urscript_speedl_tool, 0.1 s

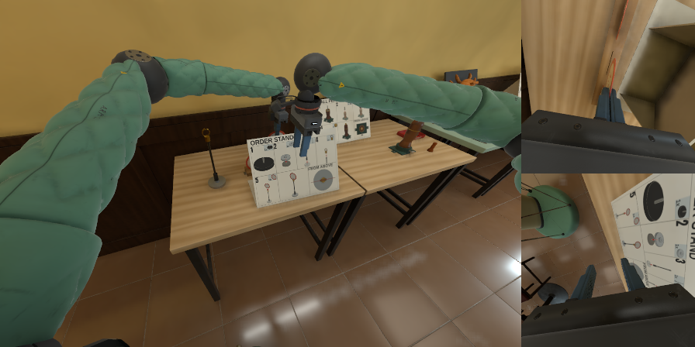R 125 296 479, 0 100 -1, -21 0 98, 46. L 79 404 795, 0 100 0, 37 0 -93, 0. Camera 618, 0 64 77, 100 0 0

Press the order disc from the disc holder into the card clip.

speedl(in_tool([0.003, -0.002, -0.002, 0.00, 0.00, 0.00]), a=5) # right
rq_move(149) # right
speedl(in_tool([-0.155, 0.006, -0.176, 0.02, 0.01, -0.03]), a=5) # left
rq_move(255) # left
